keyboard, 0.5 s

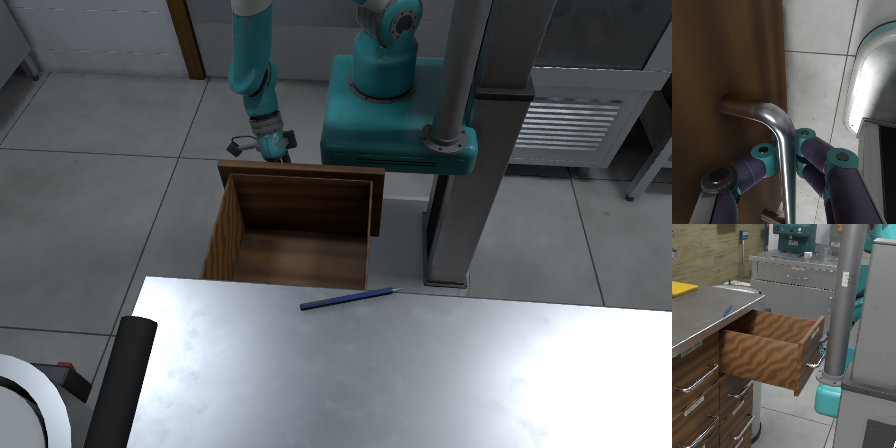R -110 736 634, 20 88 -43, 8 42 90, 0, tips 0 -2 120, 10 -2 120, -10 0 121. Camera 1509, -1 80 60, 100 2 0

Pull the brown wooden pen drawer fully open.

> d4 w37
